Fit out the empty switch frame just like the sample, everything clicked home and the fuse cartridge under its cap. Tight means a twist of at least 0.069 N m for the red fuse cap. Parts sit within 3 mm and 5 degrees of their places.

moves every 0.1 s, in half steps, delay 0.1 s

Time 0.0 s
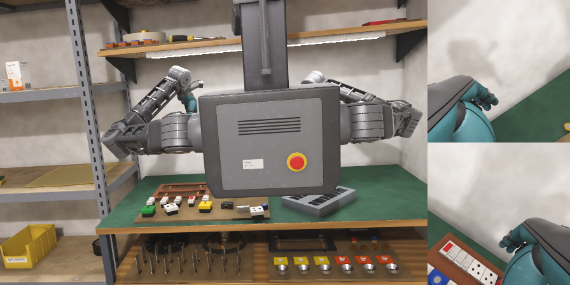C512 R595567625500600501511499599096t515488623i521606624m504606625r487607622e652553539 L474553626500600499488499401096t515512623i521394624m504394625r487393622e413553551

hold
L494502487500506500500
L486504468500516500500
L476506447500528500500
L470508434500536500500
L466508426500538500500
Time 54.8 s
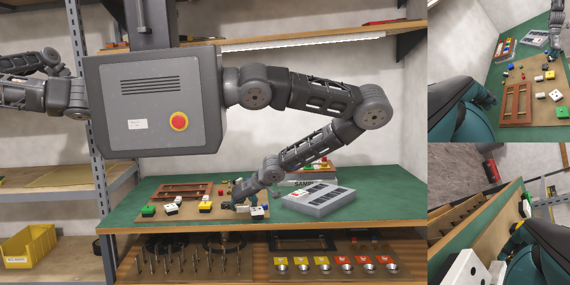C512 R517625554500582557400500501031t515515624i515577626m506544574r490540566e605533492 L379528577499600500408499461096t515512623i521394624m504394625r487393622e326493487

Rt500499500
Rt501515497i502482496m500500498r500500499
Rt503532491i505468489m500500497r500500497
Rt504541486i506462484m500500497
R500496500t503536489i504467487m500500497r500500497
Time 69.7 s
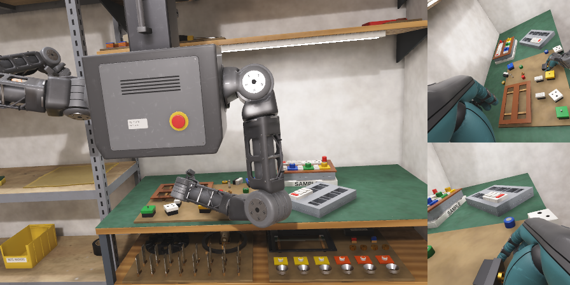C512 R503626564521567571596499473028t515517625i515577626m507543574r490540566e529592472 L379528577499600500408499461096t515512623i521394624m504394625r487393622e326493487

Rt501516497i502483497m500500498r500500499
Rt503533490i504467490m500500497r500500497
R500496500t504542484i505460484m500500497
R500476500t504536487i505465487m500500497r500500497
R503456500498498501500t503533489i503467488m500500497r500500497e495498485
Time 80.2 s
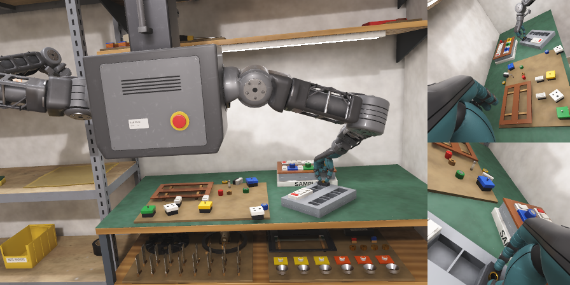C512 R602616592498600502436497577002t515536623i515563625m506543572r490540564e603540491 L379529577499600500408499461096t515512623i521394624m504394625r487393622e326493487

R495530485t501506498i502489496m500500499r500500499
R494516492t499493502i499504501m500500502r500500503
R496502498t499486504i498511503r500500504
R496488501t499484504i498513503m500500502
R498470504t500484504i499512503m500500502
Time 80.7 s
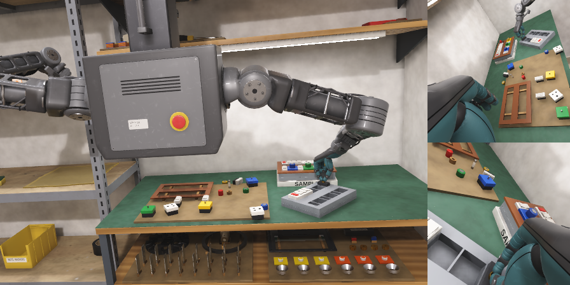C512 R602616592499600500436500576000t515539621i516558623m506543572r490540564e603540492 L379529577499600500408499461096t515512623i521394624m504394625r487393622e326493487

R501450504t500494501i500504501m500500502
R501428502t500499500i500499500e515448490
R502412499t500502500i500498500
R503400500t500502500
R501398502
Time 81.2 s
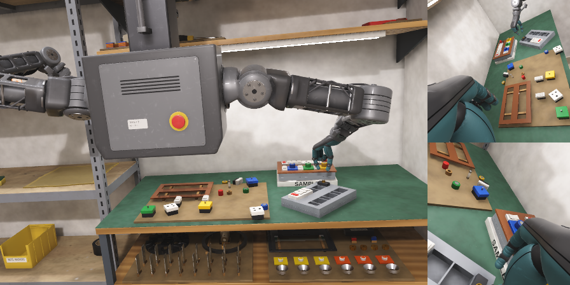C512 R602601592500600500436500576014t515526625i515567626m506543574r490540566e606530491 L379528577499600500408499461096t515512623i521394624m504394625r487393622e326493487

R501398502
R500400500
R500406500
R500416500
R500438500
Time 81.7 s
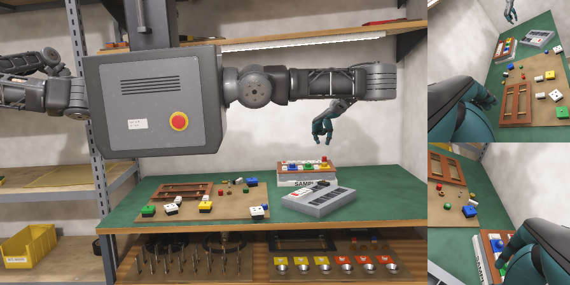C512 R602572592500600500436501576013t515527625i515567626m506543574r490540566e608514488 L379528577499600500408499461096t515512623i521394624m504394625r487393622e326493487

R500460500
R500484500
hold
hold
hold
hold
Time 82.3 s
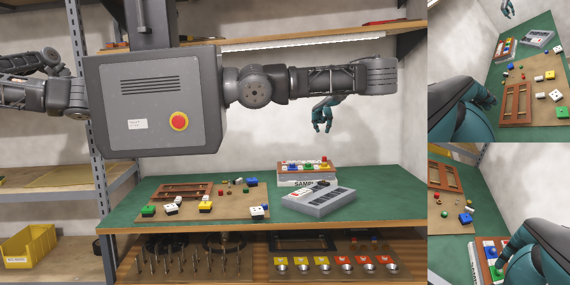C512 R602565592500600500435500576013t515527625i515567626m506543574r490540566e608513488 L379528577499600500408499461096t515512623i521394624m504394625r487393622e326493487

hold
R501502502
hold
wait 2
R500502500 L500502500
R500510500e500508500 L500512500e500512500
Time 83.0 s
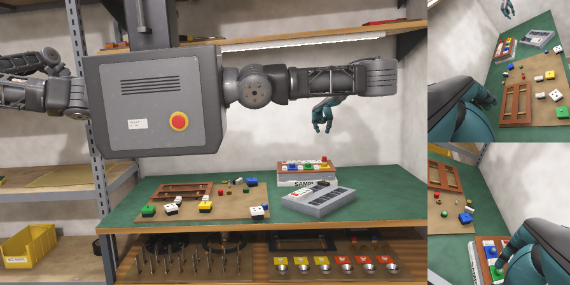C512 R602565592500600500435500576013t515527625i515567626m506543574r490540566e608514488 L379528577499600500408499461096t515512623i521394624m504394625r487393622e326493487

R500526500e500524500 L500528500e500528500
R500542500e500538500 L500542500e500538500
R499552498e500542500 L500550500e502540499
R499550498e500542500 L500548500e502542499
R500544500e500544500 L500544500e500544500
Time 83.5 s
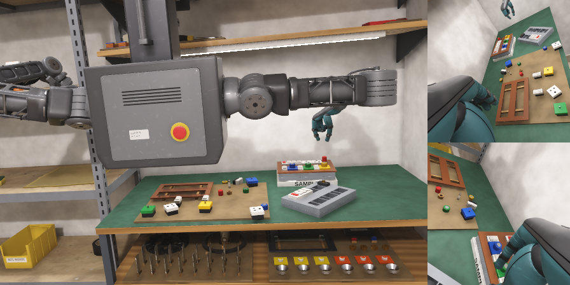C512 R602575592500600499435500576013t515527625i515567626m506543574r490540566e608520488 L379538577499600500408499461096t515512623i521394624m504394625r487393622e326500487

R501540502e500544500 L500540500e500544500
R500542500e500542500 L500542500e500542500
R500542500e500542500 L500542500e500542500
R500536500e500540500 L500536500e500542500
R500522500e499532498 L500522500e500536503
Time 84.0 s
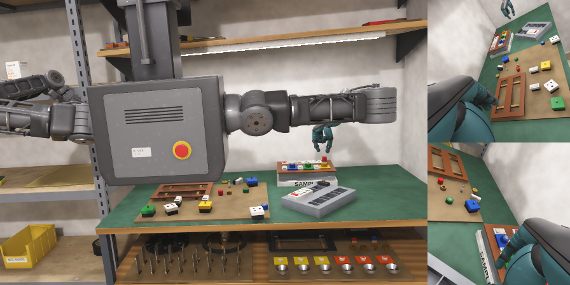C512 R602586592500600500435500576013t515527625i515567626m506543574r490540566e608532488 L379549577499600500408499461096t515512623i521394624m504394625r487393622e326511487

hold
L500500500
hold
hold
hold
hold
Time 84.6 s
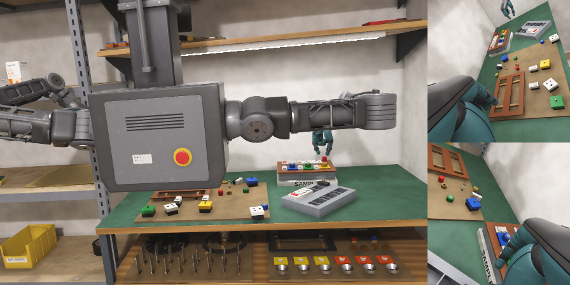C512 R602587592500600500435500576013t515527625i515567626m506543574r490540566e608536488 L379551577499600500408499461096t515512623i521394624m504394625r487393622e326516487

R498506501501498502500
R493512504503492503500
R487522506503484503500
R479528513504478505500
R470536517506472508500e495550531
R458540522509464511500e491552539
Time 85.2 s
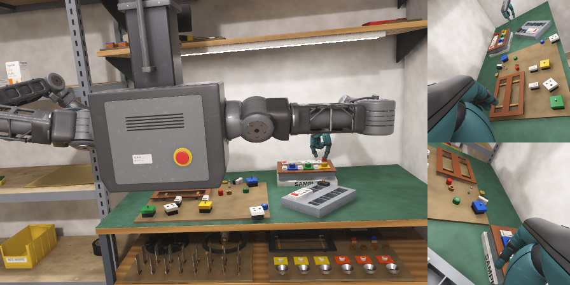C512 R599591594498600502428497569013t515527625i515567626m506543574r490540566e608541490 L379551577499600500408499461096t515512623i521394624m504394625r487393622e326516487

R448544528512456511500e486556549
R432544534515450511500e480564559
R417540542519446513500e473560570
R403536546522440513500e465554580
R392528550526436515500e459546588
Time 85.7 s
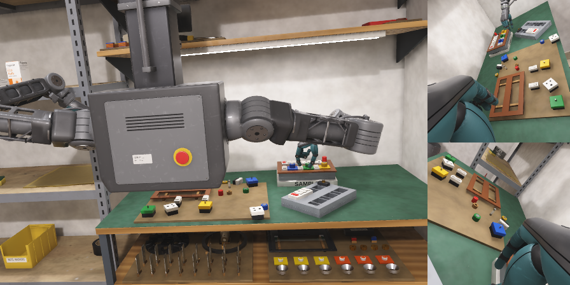C512 R581603603483598511406481528013t515527625i515567626m506543574r490540566e602559509 L379551577499600500408499461096t515512623i521394624m504394625r487393622e326516487

R381518554530434514500e451540594
R376506558533434511500e445524599
R380496563536438506500e442506602
R389486563537442503500e441488597
R396478557534444500500e440476590
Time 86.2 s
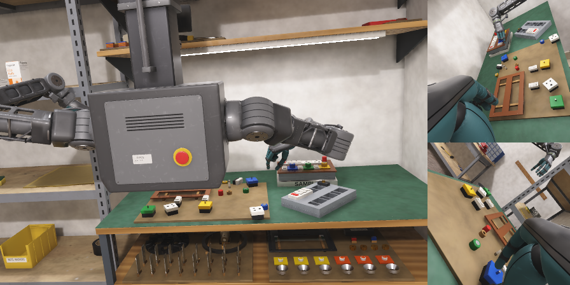C512 R549605620465590524410474465013t515527625i515567626m506543574r490540566e588564535 L379551577499600500408499461096t515512623i521394624m504394625r487393622e326516487

R404472550531448497500e441468579
R416468543530454495500e446464569
R428468535527460495500e451464557
R442472528523466496500e458466546
R454476520517472496500e465470535
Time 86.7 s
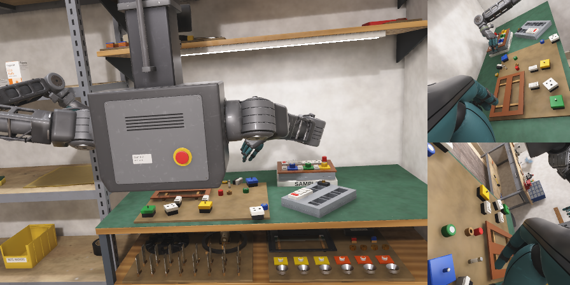C512 R526597632456584530434492425013t515527625i515567626m506543574r490540566e574555552 L379551577499600500408499461096t515512623i521394624m504394625r487393622e326516487

R468480514513480497500e475478524
R479486510509488498500e485484516
Re494492508
hold
R502502499500500500500
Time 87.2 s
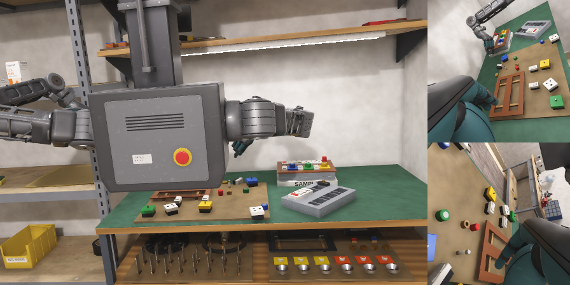C512 R520594635454583531445500417013t515527625i515567626m506543574r490540566e570551556 L379551577499600500408499461096t515512623i521394624m504394625r487393622e326516487

hold
hold
R500520500
R500548500t500499500i500501500
R499576498t500487500i500513500
R497590500t500484500i500516500
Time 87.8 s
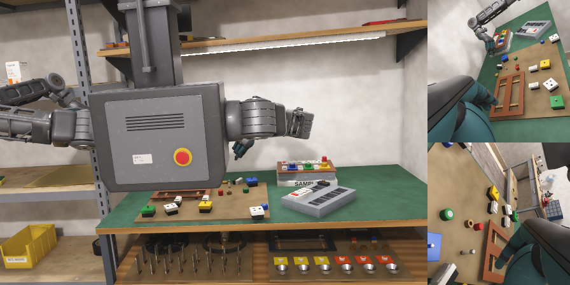C512 R520598635454583531444500417013t515527625i515567626m506543574r490540566e570553556 L379551577499600500408499461096t515512623i521394624m504394625r487393622e326516487

R499582498
R500560500
R501534502
R500514500499500498500
hold
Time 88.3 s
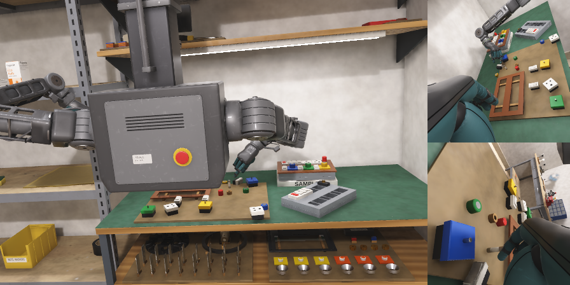C512 R520616635453583531444500417037t515511625i515583626m506543574r490540566e565561557 L379551577499600500408499461096t515512623i521394624m504394625r487393622e326516487

hold
hold
hold
R501498502
hold
hold
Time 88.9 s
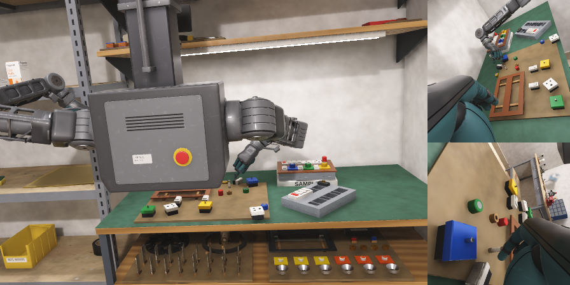C512 R520616635454583531445500417037t515511625i515583626m506543574r490540566e565560557 L379551577499600500408499461096t515512623i521394624m504394625r487393622e326516487

hold
R497516500503498503500
R494534500505496503500
R496542498
R500534500
R501522502500500500500
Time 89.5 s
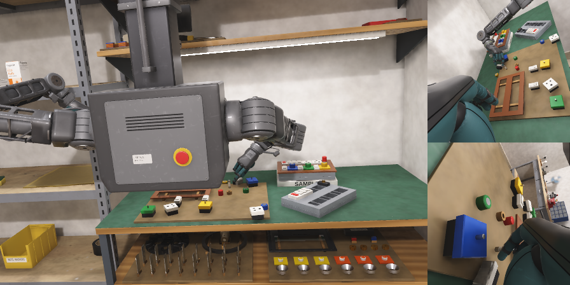C512 R519623635452582532446501416037t515511625i515583626m506543574r490540566e562563557 L379551577499600500408499461096t515512623i521394624m504394625r487393622e326516487

hold
R500500500
Rt500506500i500495500
Ri500489500
Rt500506500
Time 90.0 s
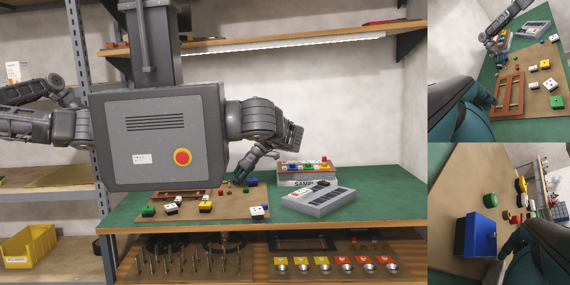C512 R519625635452582532446501416033t515514625i515580626m506543574r490540566e561564557 L379551577499600500408499461096t515512623i521394624m504394625r487393622e326516487

Rt500504500
Rt500500499
Rt501515497i502483496m500500498r500500499
Rt502530492i504469490m500500497r500500497
Rt503535490i505466487m500500497
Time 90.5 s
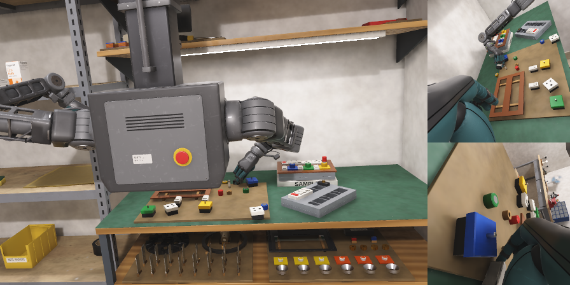C512 R519624635452582532446501416026t515517624i515573626m506543574r490540566e561564557 L379551577499600500408499461096t515512623i521394624m504394625r487393622e326516487

R500496500t503531491i504470489m500500497r500500497
R500476500t503529493i505472491m500500497r500500497e513484502
R502452499t502524494i504476493m500500497
R509434489496508495500t501519496i502480495m500500497r500500497
R518432474492516491500t501515497i501484496m500500497r500501497
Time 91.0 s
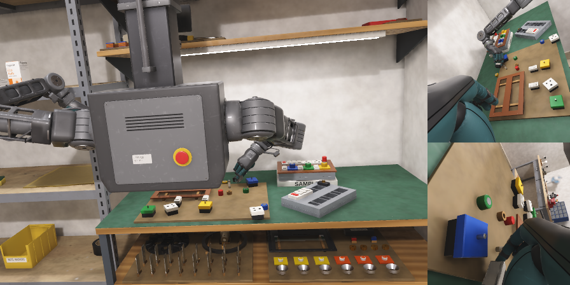C512 R519620635452582532446501416025t515518624i516571625m506544569r490540561e564561557 L379551577499600500408499461096t515512623i521394624m504394625r487393622e326516487

R524454461488524486500t500512498i501488497m500500497
R529480454486528483500t501510499i501490498m500500497r500501498
R531494450483530483500i501489498m500500497r500501498
R531496450481530484500t501516498i502485497m500501498e553480457
R532496449481530484500t501519497i502483496r500501499e547480460
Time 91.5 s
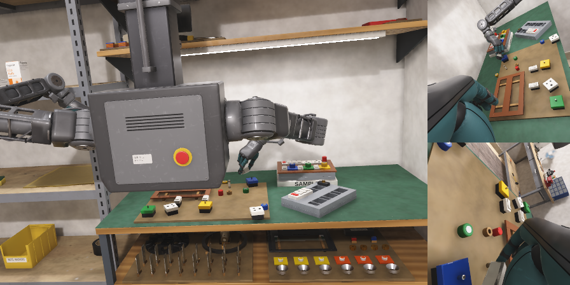C512 R526610625470590531429501429026t515516624i515572625m507544564r490542557e581557546 L379551577499600500408499461096t515512623i521394624m504394625r487393622e326516487

R532494452480530486500i502482496m500501499r500501499
R534496453478532487500t501517497i502483496
R534496453478532487500t501516497i502484496
R534494453477530488500t500515498i502485497
R534496453478530490500t500514498i502486497
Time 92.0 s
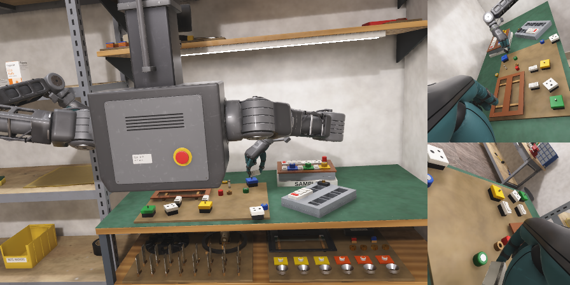C512 R536609610491598518411500455026t515517624i515572625m507545563r490543556e593552533 L379551577499600500408499461096t515512623i521394624m504394625r487393622e326516487

R535496455477530491500
R536498453475530492500t501513498i502487497
R536496453476530494500
R535496452476532494500
R536496453476532497500t501515497i501486497
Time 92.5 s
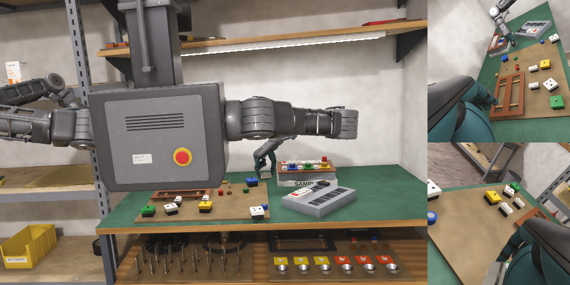C512 R546608597500600498402500481026t515517625i515572625m507545563r490543556e600549522 L379551577499600500408499461096t515512623i521394624m504394625r487393622e326516487

R535498455475530498500t501516497i501485497
R538498455474530501500
R538498455474530501500
R539498453476532502500t501515498
R536498453476532502500t501514498i503486497
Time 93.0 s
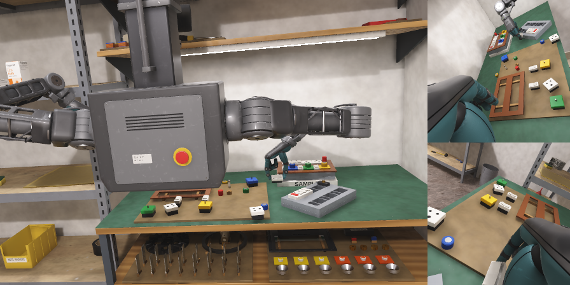C512 R554607585498597477400499507026t515517624i514572626m507545563r490543556e603547513 L379551577499600500408499461096t515512623i521394624m504394625r487393622e326516487

R538498452475530505500t500513498i502487497
R539498453477530507500t501512498
R539498453477530507500
R539498453477530507500t501515498i502486497
R539498451477530509500t501517497i502485496
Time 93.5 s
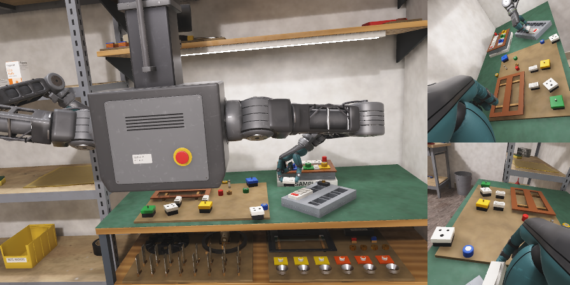C512 R564606571484590459406499535026t515517624i515572625m507545563r490543556e607543500 L379551577499600500408499461096t515512623i521394624m504394625r487393622e326516487

R541498452478532511500i502484496
R542500451479532513500t501517497
R541500449480530514500t501519497i502483496
R541500449482530516500i502482496
R539500451482530516500
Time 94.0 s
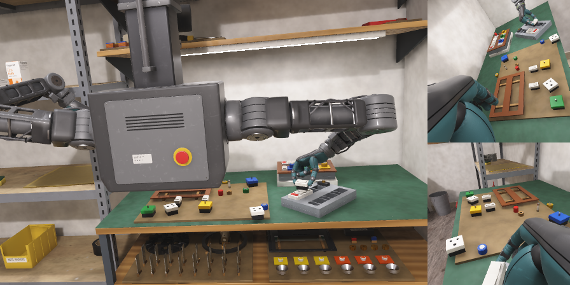C512 R573606558461578450420499560026t515517624i515571625m507545563r490543556e608538487 L379551577499600500408499461096t515512623i521394624m504394625r487393622e326516487

R536512453483528514500t501518497i502483496
R532524460486524514500t501516497i502484496
R520538475492514509500t501514498i502486497
R508542491t501512498i502487497
R498528501500500500500
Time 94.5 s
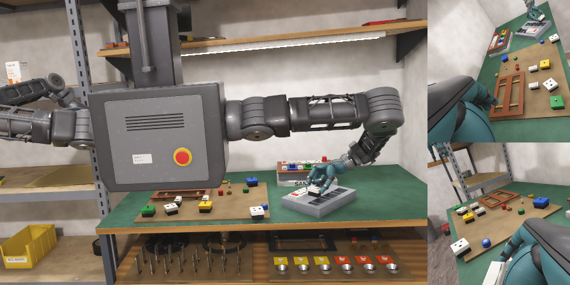C512 R581610547441565452436498577026t515517624i514572625m507545563r490543556e608534480 L379551577499600500408499461096t515512623i521394624m504394625r487393622e326516487

Rt501512498i502488498
Rt501513498i502488498
Rt501516497i502486497
R500502500i502485496
R496508501500502497500
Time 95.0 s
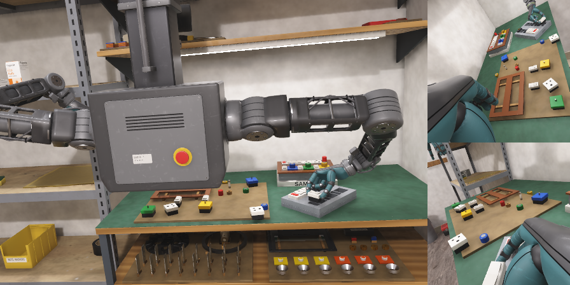C512 R581613547441565452436498577026t515517624i515572626m507545563r490543556e608536482 L379551577499600500408499461096t515512623i521394624m504394625r487393622e326516487

R491512502t501515498i502485497
R491512502t501518497i502483496
R497512503t502521496i503480495
R500512500t501520496i502481495
R500512500t501518497
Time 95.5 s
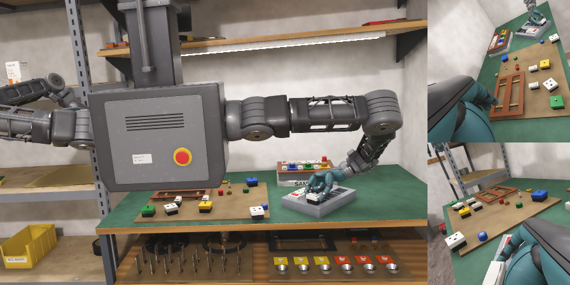C512 R580616548441566453437499577026t515517624i515572625m507545563r490543556e608536483 L379551577499600500408499461096t515512623i521394624m504394625r487393622e326516487

R499516498i502483496
R499518498
R497516497t499517497
Rt499518497
hold
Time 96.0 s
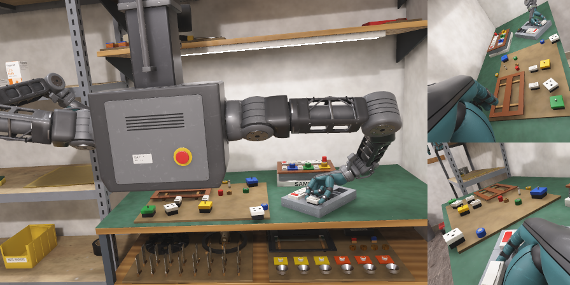C512 R580619548441566453437499577026t516517624i516571625m507545563r490543556e608538484 L379551577499600500408499461096t515512623i521394624m504394625r487393622e326516487

Rt499520496i501482495
R499506498
R499510498
R497512497t499514497i502487497
R499506498t499505499i501496499
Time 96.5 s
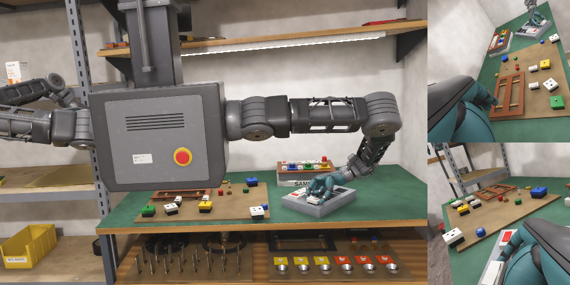C512 R580619548441566453437499577026t516517624i515571625m507545563r490543556e608538484 L379551577499600500408499461096t515512623i521394624m504394625r487393622e326516487

R499498498t499499500i500501500
R499496498t499497500i499503500
R500496500t500495500i500505500
R500488500t499494500i500509500m500499505r500498504
R500476500t499498500i500507500m500499506r500499505
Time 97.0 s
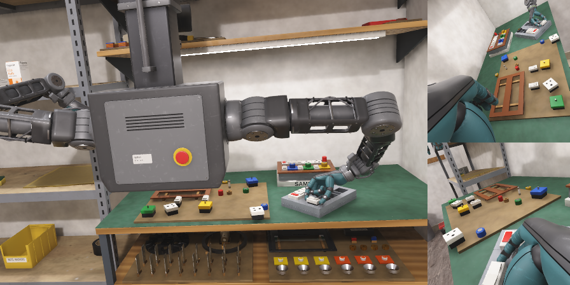C512 R580618548441566453437499577034t516512624i515577625m507544563r490542556e608537483 L379551577499600500408499461096t515512623i521394624m504394625r487393622e326516487

R500474500t499501500m500500506r500499505
R500476500503500497500m500500506r500499506
R499484498511500488500m500500506r500499505e498486470 Le500500500
R497488497519500476500t500507500i500494500r500499504
R496492495524500472500t500512500i500488500
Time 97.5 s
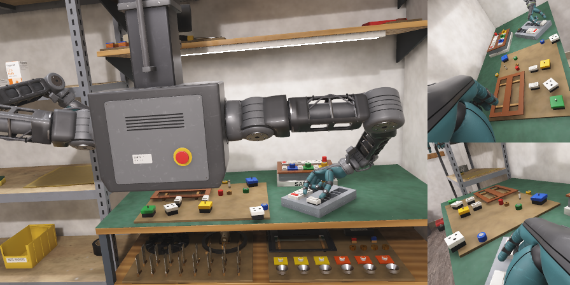C512 R580613548446572456437499577035t515513624i515581625m507544573r490541564e607534480 L379551577499600500408499461096t515512623i521394624m504394625r487393622e326516487

R496494495525500471500t500512500i500488500r500500501
R495494497525500471500t500510500i500488500
R496494495524500469500t500509500i501490500
R495496494525502471500t500508500i500495500
R495496494525502471500t500503500i500496500
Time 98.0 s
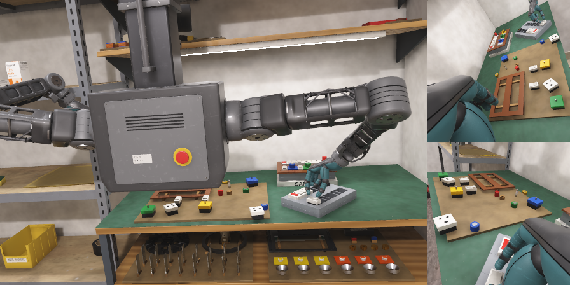C512 R580612547471593477437500577009t515530624i515563625m507544574r490540566e603525464 L379551577499600500408499461096t515512623i521394624m504394625r487393622e326516487

R495498494525500471500t500499500i500499500
R496500495525498471500t501507498i502491498m500500499r500500499
R496502495525500471500t500502500i500499500m499500500r500500501
R495504494522500473500t501508498i501493498m500500499r500500499
R496510495514500483500t499497501i499503501m500500501r500500501
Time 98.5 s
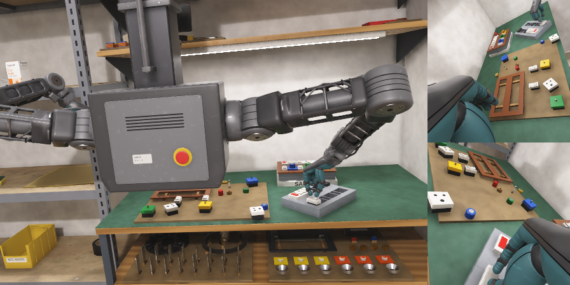C512 R580613547497600498437500577002t515534624i516558625m506544574r490540566e598518455 L379551577499600500408499461096t515512623i521394624m504394625r487393622e326516487

R499518498t499498501i499503501
R499522498t499497501
R499530493t499497501i499505501
R498536491i499507502
R497538490t499495502
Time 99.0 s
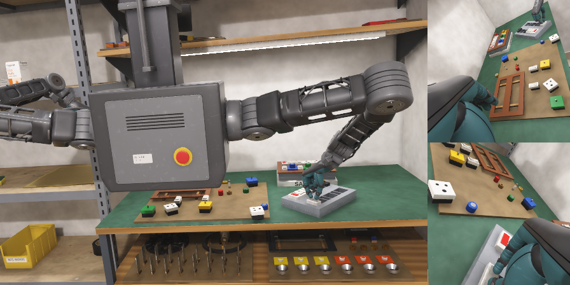C512 R580615546500600501437499577000t515536623i516558624m506544574r490540566e598518455 L379551577499600500408499461096t515512623i521394624m504394625r487393622e326516487

R497538490t499494502i499507502
hold
Rt498492502i498508502
hold
Rt498487502i497513502
R498526494t498485502i497514502
R497516497t498484503i497516502
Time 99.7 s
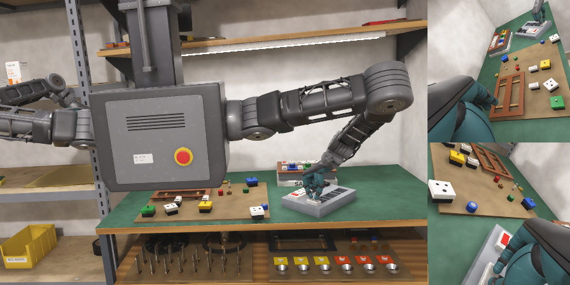C512 R580615546500600501437499577000t515536623i516558624m506544574r490540566e598518454 L379551577499600500408499461096t515512623i521394624m504394625r487393622e326516487

R497506500t498483503i497517503
R498494501t499482503i497518503
R500478500t499483502i497516502
R500460503t501503500i501496500
R501458502t501509499i502490499
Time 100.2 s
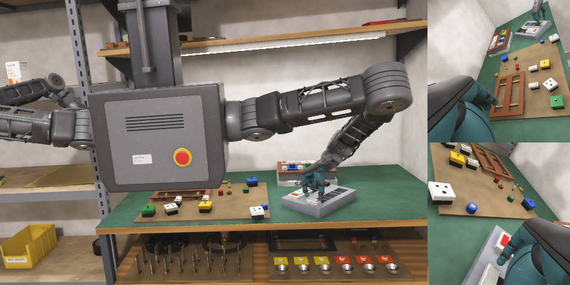C512 R579612546500600500437500577027t514518626i513576627m506544574r490540566e597517453 L379551577499600500408499461096t515512623i521394624m504394625r487393622e326516487

R501464502t501510499
R500478500i500494499
hold
hold
hold
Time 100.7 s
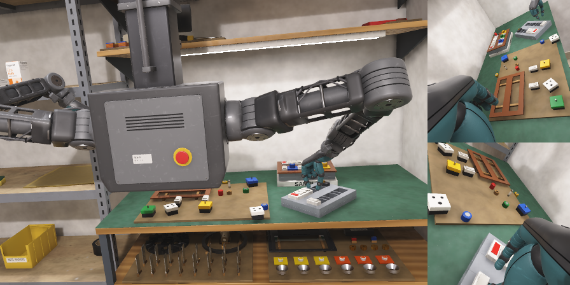C512 R579606546500600500437500577011t515528625i515565626m506544574r490540566e596516451 L379551577499600500408499461096t515512623i521394624m504394625r487393622e326516487

hold
hold
hold
R500502500
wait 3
Rt500499500i500502500
Rt500491502i500512502m499501512
Rt500476502i504526502m498511533
Rt500466499i507534499m497541547
Rt500469497i507528497m500560538
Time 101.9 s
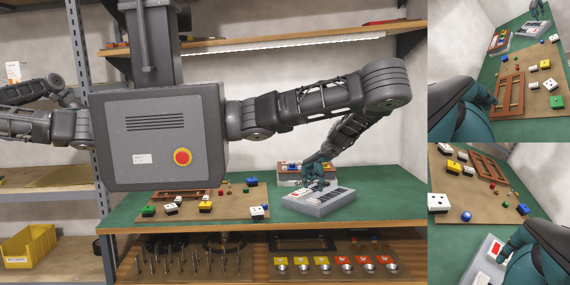C512 R579606546500600500437500577050t515507627i518590628m504555608r490540566e596516451 L379551577499600500408499461096t515512623i521394624m504394625r487393622e326516487

Rt500480496i506516496m502546517
Rm503528502
hold
Rt500499500i500501500
hold
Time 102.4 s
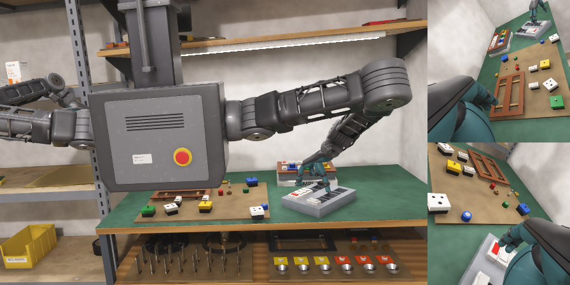C512 R579606546500600500437500577096t515488623i524606624m507606625r490540566e596516451 L379551577499600500408499461096t515512623i521394624m504394625r487393622e326516487

R500492500
R500472500
R488456505500498500500
R459460519500492500500
R428476533500484500500t500508501i500488501m500492500
R409496541500480500500t500512501i500484501m500488500
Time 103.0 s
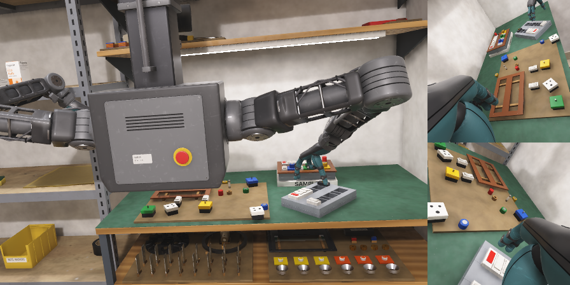C512 R576599548500600500435500576096t515488623i524606624m507606625r490540566e595514450 L379551577499600500408499461096t515512623i521394624m504394625r487393622e326516487

R400508543500478500500t500515501i500486501m500488500
R396512544500478500500t500513500i500488500m500488500
R396512541500478500500t500512500i500495500m500488500
R395512537501478502500t500506500i500496500m500495500
R393512531501478502500t500504500i500498500m500495500
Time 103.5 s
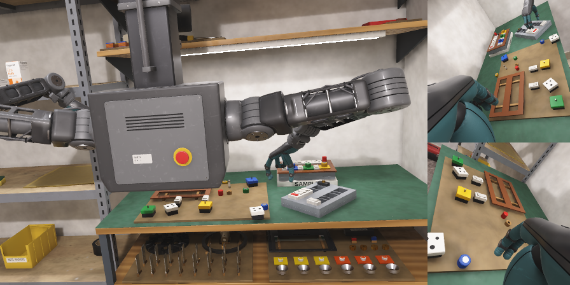C512 R550600559501600500421501562065t515507624i523585626m507588625r490540566e604522469 L379551577499600500408499461096t515512623i521394624m504394625r487393622e326516487

R390512525500480500500t500505500i500497500m500498500r500500499
R391512520500480500500t500501500i500499500m500499500
R390512512500478500500t500506500i500497500m500497500
R389512505500478500500t500499500i501500500m500499500
R388510498501480502500r500500501e472572597
